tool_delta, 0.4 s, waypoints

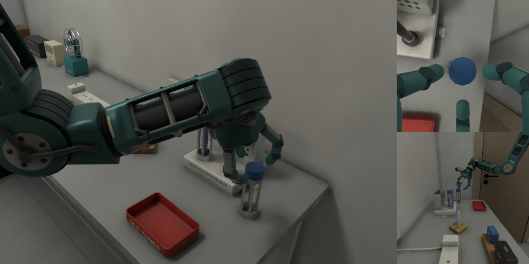R 119 364 505, 38 89 24, 45 5 -89, 54, tips 0 -35 152, 31 18 152, -31 18 153. Base. Camera 1352, 2 51 86, 100 -4 0

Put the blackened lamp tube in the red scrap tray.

R489503494505534493500i500500500m500500500 B500500500
